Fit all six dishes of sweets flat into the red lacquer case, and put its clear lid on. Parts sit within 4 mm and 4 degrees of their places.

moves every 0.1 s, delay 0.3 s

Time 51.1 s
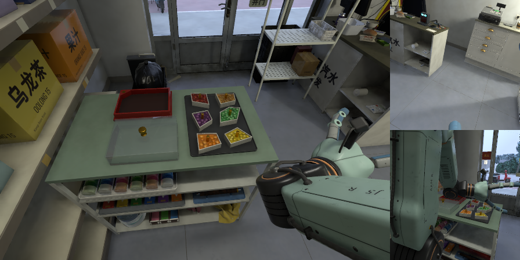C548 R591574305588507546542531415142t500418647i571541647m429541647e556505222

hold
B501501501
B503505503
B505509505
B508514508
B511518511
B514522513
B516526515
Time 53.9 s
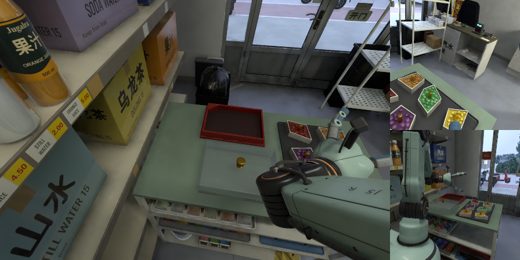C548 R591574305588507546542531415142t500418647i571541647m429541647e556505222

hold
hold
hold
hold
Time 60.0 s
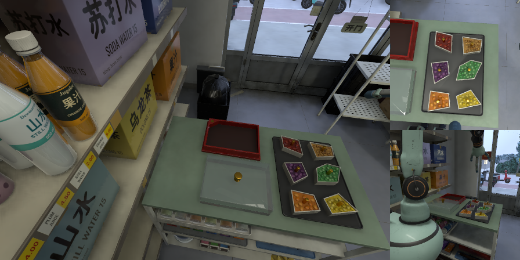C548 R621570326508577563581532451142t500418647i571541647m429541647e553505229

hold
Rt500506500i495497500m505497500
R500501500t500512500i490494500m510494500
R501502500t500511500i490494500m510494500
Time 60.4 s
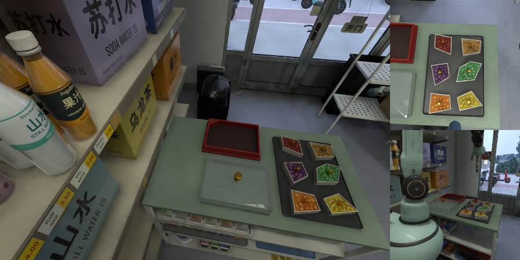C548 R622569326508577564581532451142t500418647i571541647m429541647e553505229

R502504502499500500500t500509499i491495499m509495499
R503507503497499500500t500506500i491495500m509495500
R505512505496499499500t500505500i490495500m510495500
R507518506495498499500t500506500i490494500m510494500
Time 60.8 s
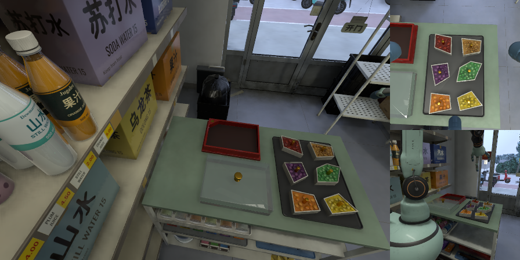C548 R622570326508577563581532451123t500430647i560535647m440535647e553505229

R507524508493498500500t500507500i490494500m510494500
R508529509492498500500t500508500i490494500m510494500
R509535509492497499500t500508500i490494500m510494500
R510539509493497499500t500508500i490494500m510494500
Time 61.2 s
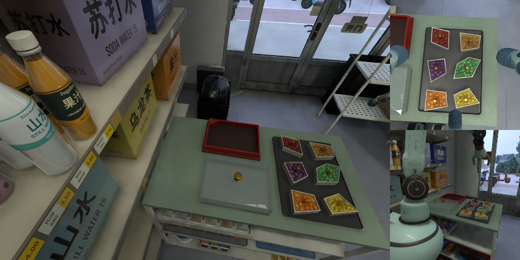C548 R624576328507581558582528451100t500438647i549528647m451528647e557506233

R509542509493497500500t500508500i490494500m510494500
R509544509492497500500t500508500i489494500m511494500
R509545509492497500500t500511500i489494500m511494500
R509545509493497500500t500512500i489494500m511494500
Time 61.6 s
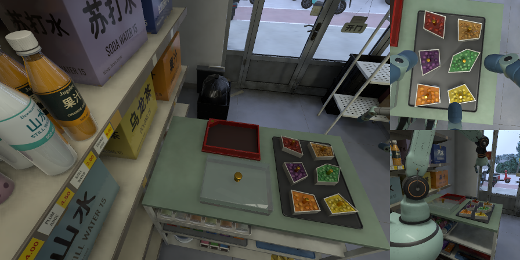C548 R628593332506587548584522451075t500448647i537521647m463521647e566509242

R509544509493498499500t500512500i495497500m505497500
R510545509492497499500t500512500i495497500m505497500
R509545509492497500500t500512500
R509545509493497500500t500503499i493496498m507496498
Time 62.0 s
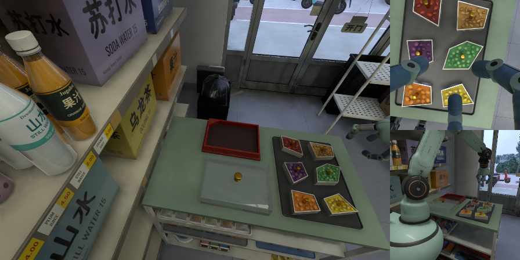C548 R633613336504592538587516453047t500461647i524514647m476514647e576515254

R509542509494497500500t500512495i483490491m517490491
R508541508494497500500t500505499i495497498m505497498
R507536507494498500500t500512497i490494495m510494495
R506532505495498500500t500497503i510506505m490506505
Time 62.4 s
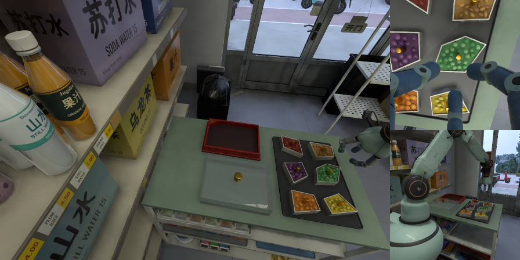C548 R637633340502596527589511455031t500472646i518511646m482511646e585525266

R504525503
R502520502499500500500m490506504
R501514501499500500500
R500509500
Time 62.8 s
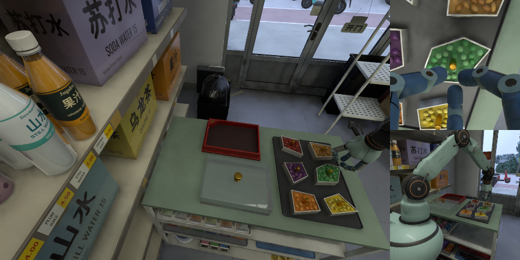C548 R640649342501598519590507458019t500480645i514508644m486508644e592536276

R500504500
R500502500
hold
hold
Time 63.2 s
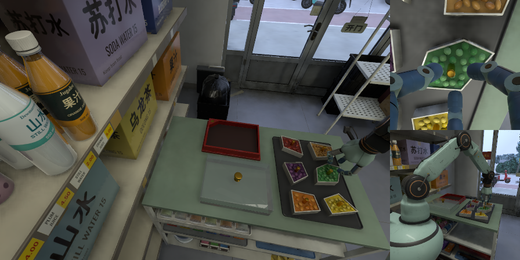C548 R640654343501598518590507458032t500476647i520512647m480512647e594540279

hold
R499502499t500506500i495497500m504497500
R498505498
R498512496t500506500i495497500m504497500
R498518495t500506500i495497500m505498500
R498521496t500506500i495497500m505498500
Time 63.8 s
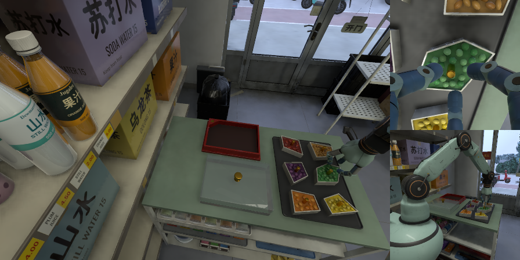C548 R640655343501598518590507458027t500479647i519511647m481511647e595541279

R499520498t500506500i495497500m505498500
R499514499i495497500m505497500
R500508500t500500499i499499499m505497500
Rt500503499i497498498m502499499
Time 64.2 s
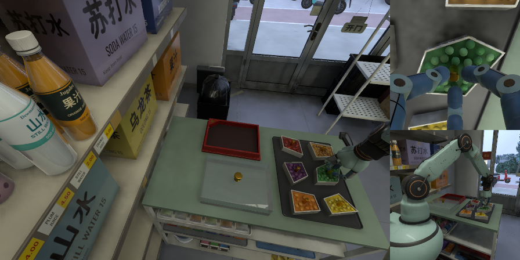C548 R639662341501598518590507458015t500486647i513508647m486509647e596543281

Rt500507497i492496496m504497497
R499502501t500510496i488494494m508495495
Ri488494494m509495495
hold
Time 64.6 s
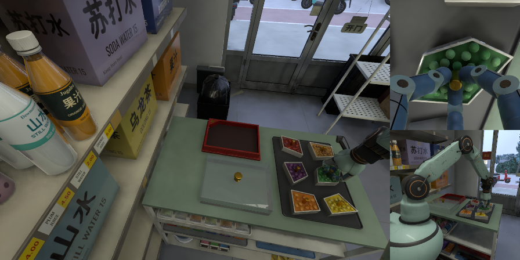C548 R639666341501598518590507458010t500487647i512506647m489506647e597545282

hold
R500494500
R499485500
R496470503
R490459507
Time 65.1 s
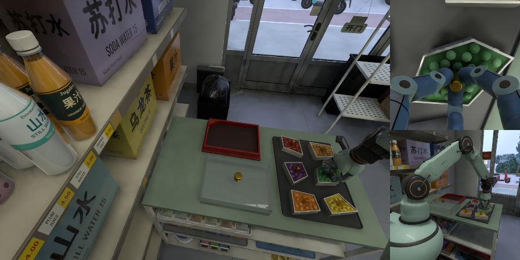C548 R639666341501598518590507458008t500489647i511506647m490507646e597545282

R477459514500499500500
R465468520500498500500
R454481527500498500500
R446493532500498500500
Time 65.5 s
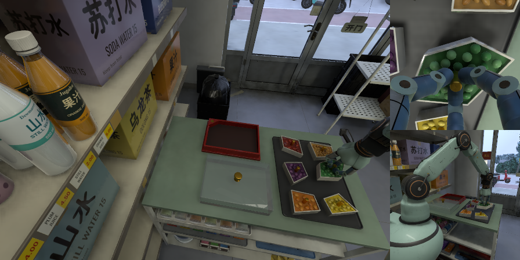C548 R636654342501598518590507458008t500489647i511506647m489507646e592539279

R444499533499498500500
R444500533500498501500
R444500533500498501500
R443500533500497500500
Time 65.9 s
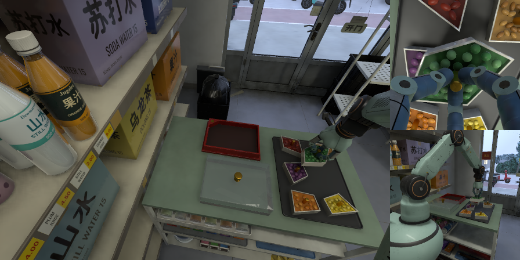C548 R617645353500598518591507460008t500489647i511507647m489507646e581534280

R441500534
R443500533501498501500
R443500533500497501500
R443500534
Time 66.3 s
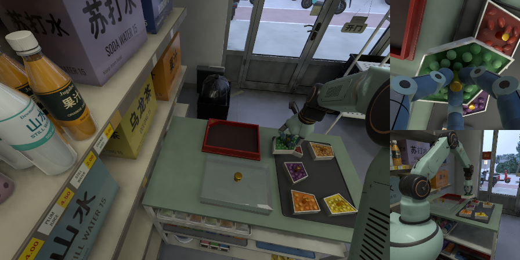C548 R591645368500599517593507463008t500489647i511507647m489507646e570537287

R442500534501498500500
R442500534501498500500
R444501534500498501500
R447504532500497501500
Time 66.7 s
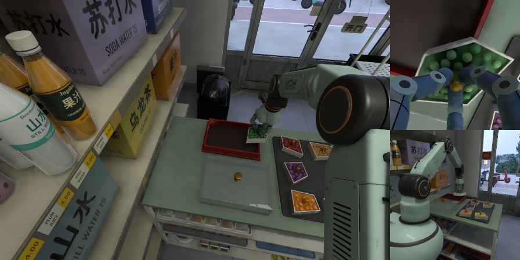C548 R566645383498599517594507466008t500489647i511507647m489507646e559544295

R455512527
R464520521501499500500
R478519513
R490513507
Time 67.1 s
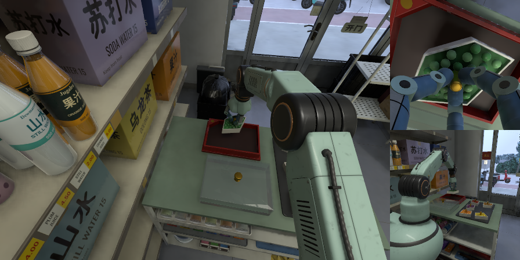C548 R538647399497599516595507470008t500489647i511507647m489507646e545564306

R497506502
R499502500
hold
hold
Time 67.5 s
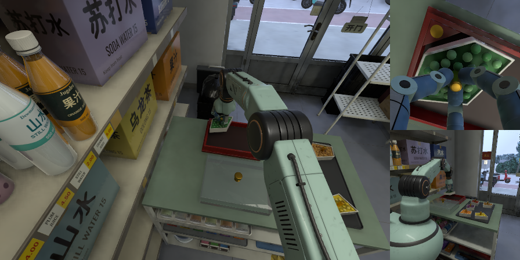C548 R530653403497599517595507470008t500489647i511507647m489507646e542573309

R500499500500499500500
R499500499500498500500
R498501498499497500500i490493494
R497501498499497500500
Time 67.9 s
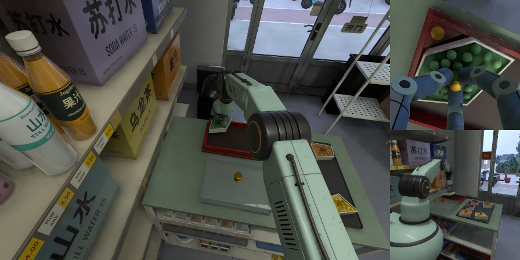C548 R530654404497599517595508471008t500489647i511507647m489507646e542573309

R497502499499497500500
R498503500
R499504500
R500504500
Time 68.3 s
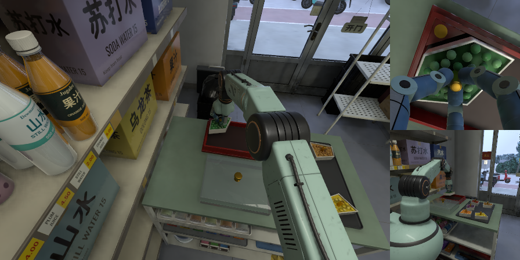C548 R529655403497599516596507474008t500489647i511506647m489507646e541574309

R500505500
R500505500
R500505500
R500505500
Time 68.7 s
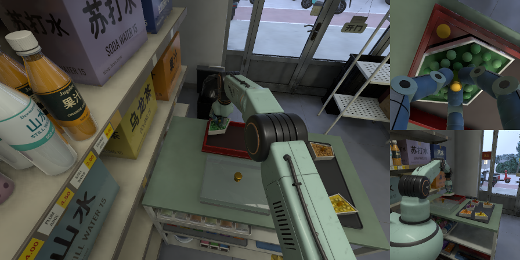C548 R528657403496599515597507476008t500489647i511506647m489507646e541575309

R499505501
R499505502
R499505501
R499504501
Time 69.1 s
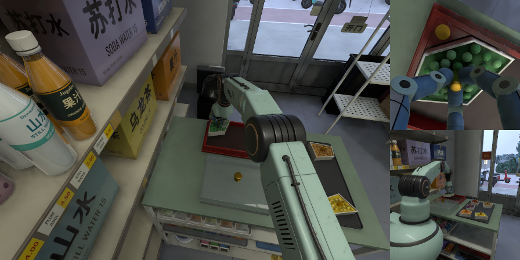C548 R528659403496599515597507476008t500489647i511506647m489507646e541577310

R499504501
R500505501
R500505501
R500504500
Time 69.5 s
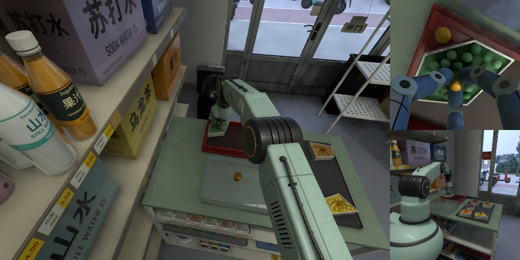C548 R528661404496599515597507476008t500489647i511506647m489507646e541579310

hold
hold
Rt500505498i494496497m506497497
R500499501t500501500i499499500m501499500
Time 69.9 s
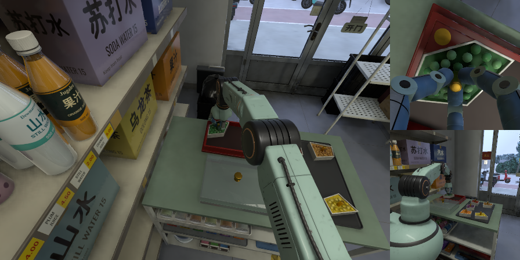C548 R528663404496599515597507476008t500489647i511506647m489507646e541581311

R500494501t500498500i502501500m498501500
R501487500t500496500i503502500m497502500
R507473498501501500500t500491499i507504499m494504499
R515464495501503500500t500489499i509505499m490506499
R529464491502505501500i507504500m494503500
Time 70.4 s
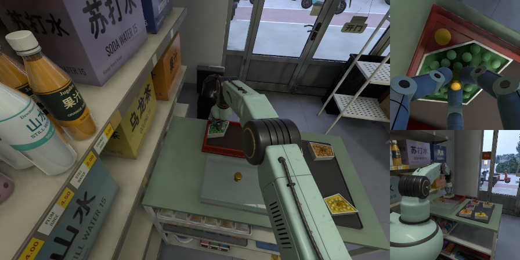C548 R528661404496599515597507476013t500487647i512507647m487508647e541579310

R542472488504507501500t500496500
R553483485505508500500
R559494482504509500500
R562499481504510500500
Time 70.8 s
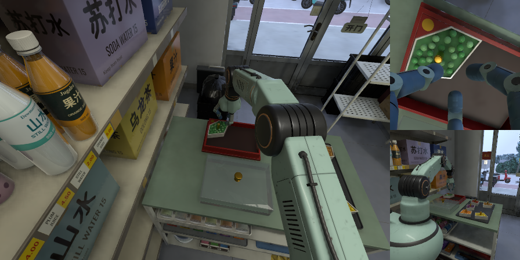C548 R537647401497598519595509470031t500476646i520512647m479512646e545566307

R561500482503510499500
R562500482502510499500
R561500482501510499500
R562500483500510499500
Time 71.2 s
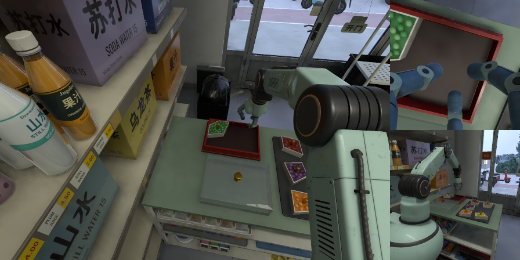C548 R563645394500597526590512458032t500476647i521512647m479512646e556550299

R562500483500510499500
R561500483499510500500
R561500483497510500500
R561500483496510500500
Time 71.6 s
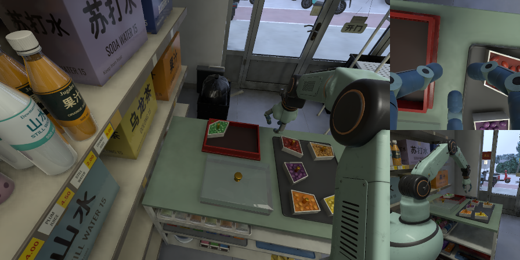C548 R591645386504596527583512445032t500476647i521512647m479512646e568545295

R563500483495510500500
R562503484493509502500
R558509485492509503500
R549518488493508502500
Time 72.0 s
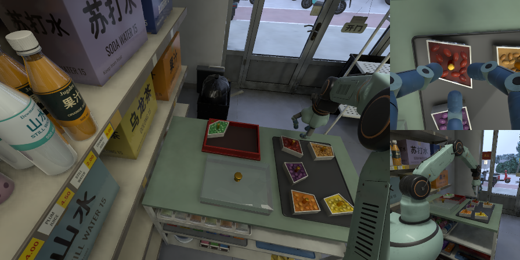C548 R618645379508597522573510433032t500476647i521512647m479512646e580547293

R537524491494506502500
R523522494496504501500
R511515497498502500500
R503506499
